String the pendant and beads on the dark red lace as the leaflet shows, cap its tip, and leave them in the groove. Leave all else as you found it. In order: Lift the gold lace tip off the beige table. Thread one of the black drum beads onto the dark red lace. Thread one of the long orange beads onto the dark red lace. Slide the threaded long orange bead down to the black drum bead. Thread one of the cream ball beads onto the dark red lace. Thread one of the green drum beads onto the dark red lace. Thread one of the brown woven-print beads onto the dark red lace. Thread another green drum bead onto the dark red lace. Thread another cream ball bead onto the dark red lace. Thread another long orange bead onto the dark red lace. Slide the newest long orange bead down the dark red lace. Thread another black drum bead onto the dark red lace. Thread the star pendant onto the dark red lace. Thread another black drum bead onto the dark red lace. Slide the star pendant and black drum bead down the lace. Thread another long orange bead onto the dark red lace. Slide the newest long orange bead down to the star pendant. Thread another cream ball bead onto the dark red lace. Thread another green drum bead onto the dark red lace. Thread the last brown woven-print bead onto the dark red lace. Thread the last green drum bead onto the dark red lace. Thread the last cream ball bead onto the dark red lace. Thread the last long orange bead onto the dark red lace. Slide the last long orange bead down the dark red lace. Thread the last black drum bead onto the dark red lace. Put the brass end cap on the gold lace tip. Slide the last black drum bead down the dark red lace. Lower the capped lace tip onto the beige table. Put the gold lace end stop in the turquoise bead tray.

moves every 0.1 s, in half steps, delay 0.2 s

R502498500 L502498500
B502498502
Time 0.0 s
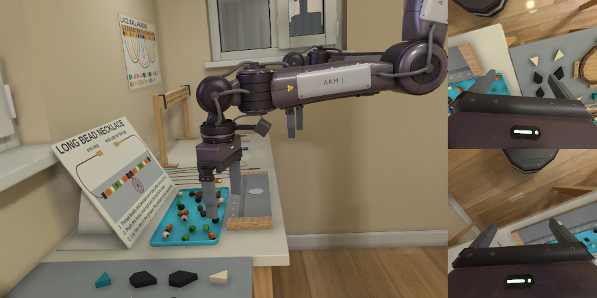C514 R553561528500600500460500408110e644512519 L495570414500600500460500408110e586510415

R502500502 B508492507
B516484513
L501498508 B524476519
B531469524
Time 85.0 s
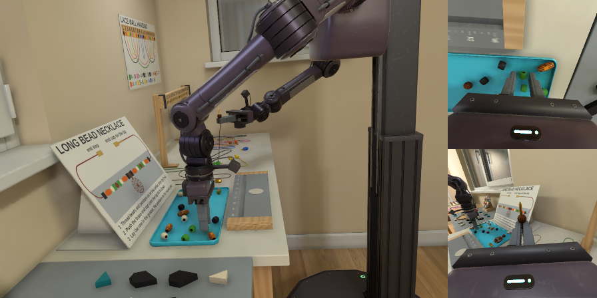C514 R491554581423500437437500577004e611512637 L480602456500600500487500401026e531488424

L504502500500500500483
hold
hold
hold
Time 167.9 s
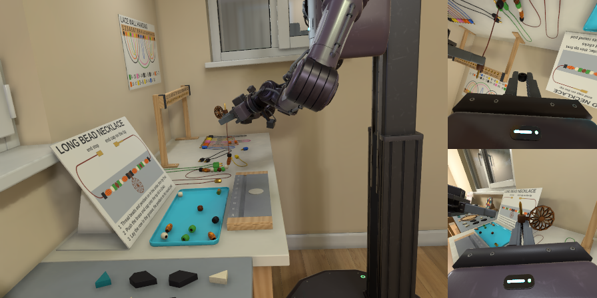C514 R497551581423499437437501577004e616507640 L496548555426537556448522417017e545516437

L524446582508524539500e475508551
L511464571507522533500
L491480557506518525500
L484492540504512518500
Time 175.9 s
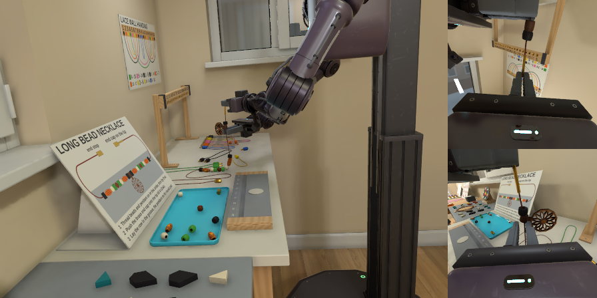C514 R496567581423507437436501577013e611512638 L497538583437503577423503437003e537520456

R498530498
R500518498502500498513
hold
hold
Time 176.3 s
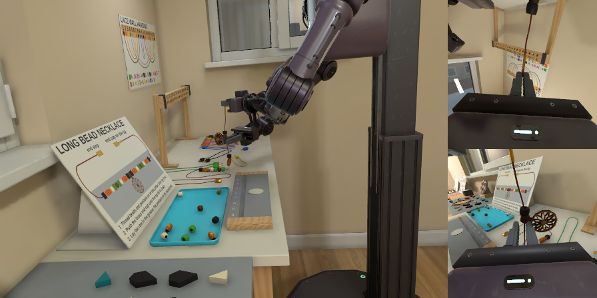C514 R495576581423510437436501577013e607515635 L497538583437503577423503437003e537520456

hold
R504498502
R511498505
R521498512 L502498498500500502500
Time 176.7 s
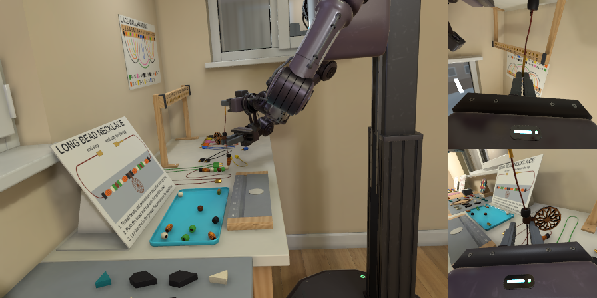C514 R495576581423511437436501577026e607516635 L497538583437502577423503437003e537520456

R532498521
R541500528 L504498500498500504500
R545498530
R539498524e525484506 L504498498498500504500
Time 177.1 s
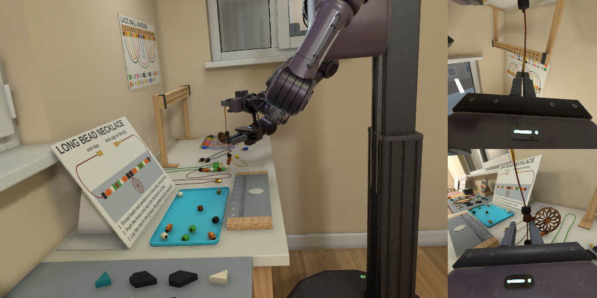C514 R501576585423511437436501577026e610513637 L497538583437502577423502437003e537520456

R528500515
R515498509
hold
hold
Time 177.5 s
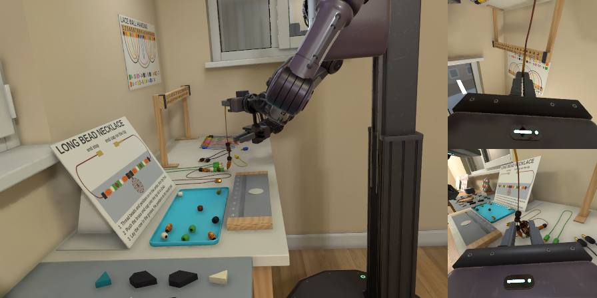C514 R508577590423511437436501577026e615509639 L498538584437501577423499437003e537520457

hold
hold
hold
hold
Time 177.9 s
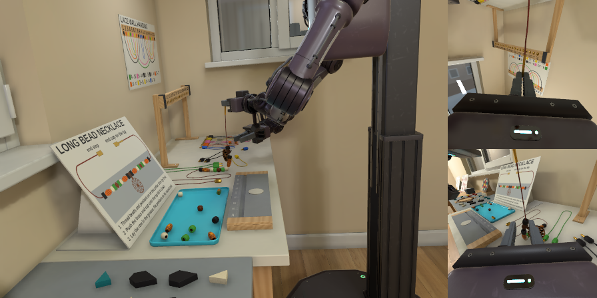C514 R508577591423511437436501577026e615509639 L498538583437501577423499437003e537520457

R502498496
hold
hold
hold
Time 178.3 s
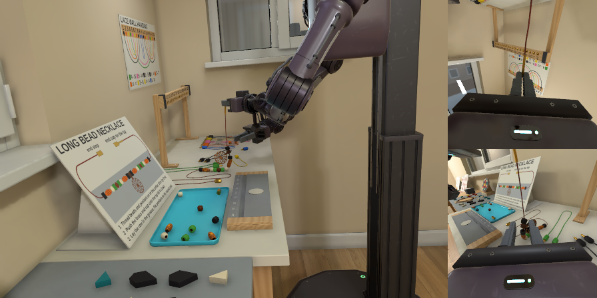C514 R508576590423511437436501577026e615509639 L498538583437501577423499437003e537520457

hold
R502488498
R502472496498500502500
R499450492495500507500
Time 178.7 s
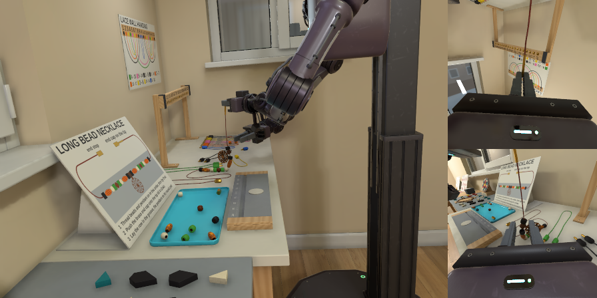C514 R508576590423511437436501577026e615509639 L498538584437501577423499437003e537520457

R497428490493500509500
R491408487493502509500
R486402481493500509500
R471430471495500509500
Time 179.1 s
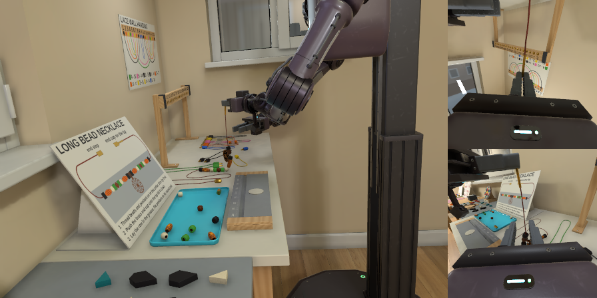C514 R507564589423505437437501577026e618505641 L498538584437501577423499437003e537520457

R458464462
R462484465498500502500
R478494478
R491500489
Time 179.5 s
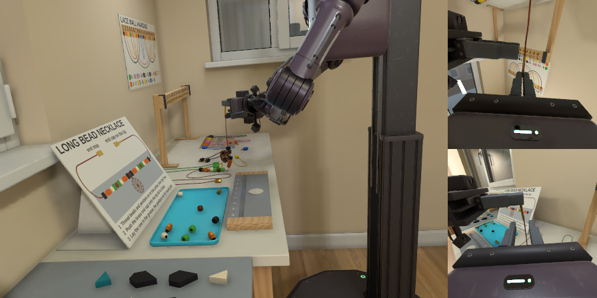C514 R500551583422500437437501578026e617504642 L498538583437501577423499437003e537520457

hold
hold
R504498498500500500474
R502498498
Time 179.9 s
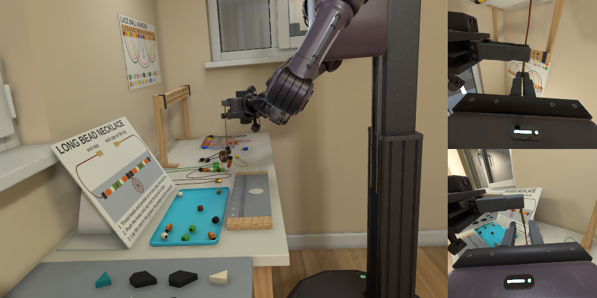C514 R498551581423499437437501577026e615507641 L498538584437501577423499437003e537520457

hold
hold
hold
hold
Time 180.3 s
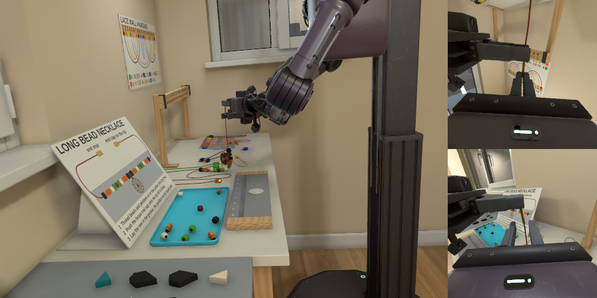C514 R497551581422499437437501577022e615507641 L498538584437501577423499437003e537520457

hold
hold
hold
hold
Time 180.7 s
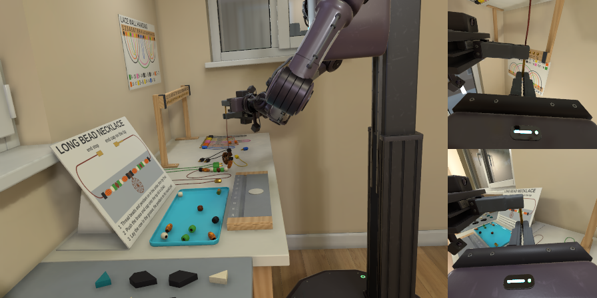C514 R498551581422499437437501578004e615507641 L498538583437501577423499437003e537520457

hold
hold
hold
L502498498502500500510
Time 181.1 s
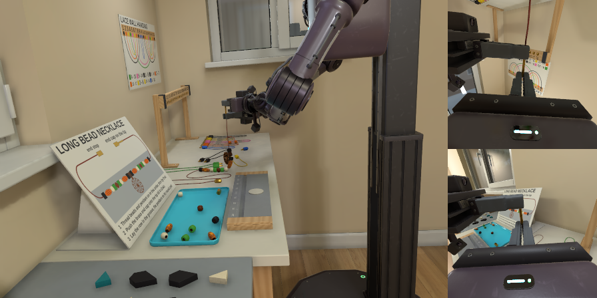C514 R497551581422499437437501578004e615507641 L498538583437501577423499437003e537520457

L502498500502500500509
hold
hold
hold
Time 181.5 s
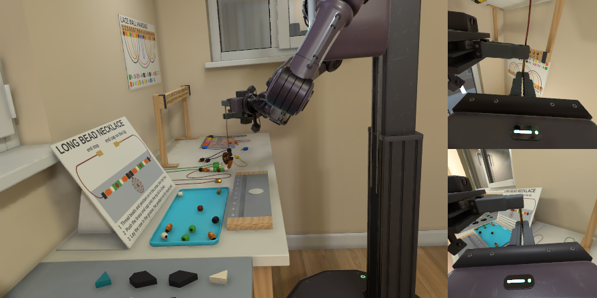C514 R497551581422499437437501578004e615507641 L498538583437501577423500437004e537520457

hold
L505500491498500500512e494494497
L513500485496502498500
L519504468490504497500
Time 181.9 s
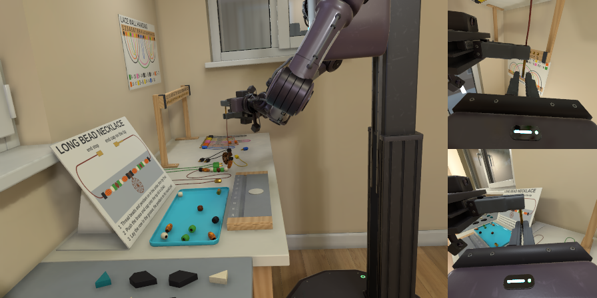C514 R498551581423499437437501577004e615507641 L498538584437501577423500437012e537521457

L523510448482506496500
L509524425475510494500
L481542407467516491500e481424405
L460554395461518488500e481406405
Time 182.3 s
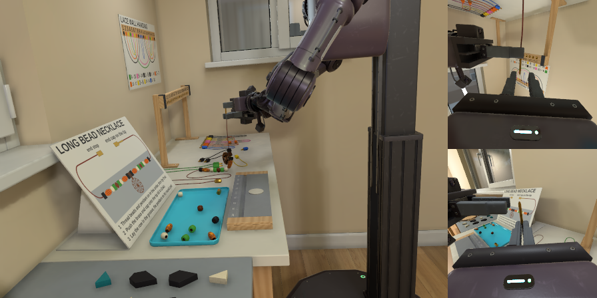C514 R498551581423499437437501577004e615507641 L502540575440512579420495440024e537517449

L453558388459518488500e492406414
R504498500 L453560386459518488500e497414430
R510492499 L455560386458518486500e499424448
R514490497 L454560382456518486500e499434464
